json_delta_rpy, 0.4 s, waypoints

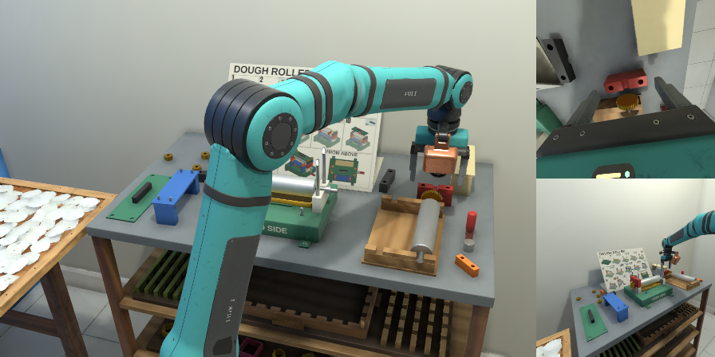R 556 -563 72, 0 0 -100, -30 -95 0, 96. Base. Camera -545 -185 737, 86 1 -50, -2 -100 -5

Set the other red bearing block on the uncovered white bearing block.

{"arm": {"position": {"x": 0.8, "y": -0.1, "z": -35.5}, "rotation": {"roll": -0.4, "pitch": 0.2, "yaw": 0.0}}}
